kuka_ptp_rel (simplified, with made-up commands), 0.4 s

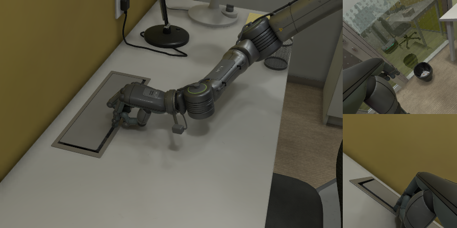R joints 1 45 82 -31 -69 88, 504 -834 15, 15 -61 -78, 22 -75 62, 0, tips 25 52 96, 22 47 144, 7 52 89, -12 48 79, -26 46 71. L joints 42 18 102 15 -105 14, 728 266 203, 0 0 -100, -100 0 0, 114, tips 18 13 147, 25 -124 148, 5 -125 149, -15 -125 145, -33 -123 122. Torso joints 697. Camera 1297 -307 744, -73 -33 -59, -45 89 5

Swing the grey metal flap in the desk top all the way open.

R: PTP_REL {A1 0.58, A2 -3.41, A3 -3.38, A4 -14.45, A5 0.34, A6 5.35}
R: SET_index({index_x -1.1, index_y 4.6, index_z 0.5})
L: PTP_REL {A1 -0.06, A2 0.07, A3 0.13, A4 0.08, A5 -0.04, A6 0.04}
